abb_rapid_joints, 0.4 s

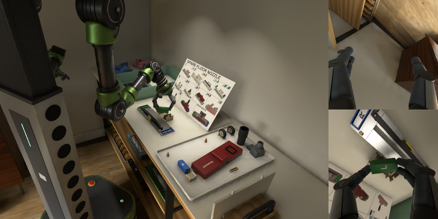R joints -3 -7 112 -38 -91 -111, 434 -271 867, -1 0 -100, -32 95 0, 54, tips 0 -34 145, 12 37 146, -12 37 146. L joints 34 -23 128 -28 -110 -35, 282 427 893, 33 35 -88, -94 6 -33, 126, tips 0 75 145, 12 -74 147, -12 -74 147. Torso joints 678. Base. Camera -496 -797 1529, 74 41 -53, 50 -86 2
T_ROB_R: MoveAbsJ [-3.2,-7.4,111.9,-38.2,-91.4,-111.3], vmax, fine, tool0;
T_ROB_R: g_MoveTo 54.0;
T_ROB_R: Set_thumb [0.0,-34.4,144.6];
T_ROB_R: Set_index [11.5,36.5,146.4];
T_ROB_R: Set_middle [-11.5,36.9,146.3];
T_ROB_L: MoveAbsJ [33.5,-23.0,128.0,-28.3,-110.4,-35.1], vmax, fine, tool0;
T_ROB_L: g_MoveTo 126.1;
T_ROB_L: Set_thumb [0.0,75.2,145.4];
T_ROB_L: Set_index [11.5,-74.1,146.5];
T_ROB_L: Set_middle [-11.5,-74.1,146.5];
Set_torso [677.9];
Set_base [0.0,0.0,0.0];

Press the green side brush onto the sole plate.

T_ROB_R: MoveAbsJ [-20.2,-4.3,108.8,-34.0,-83.8,-121.2], vmax, fine, tool0;
T_ROB_R: g_MoveTo 38.7;
T_ROB_R: Set_thumb [0.0,-13.8,139.6];
T_ROB_R: Set_index [11.5,17.5,142.4];
T_ROB_R: Set_middle [-11.5,19.0,143.3];
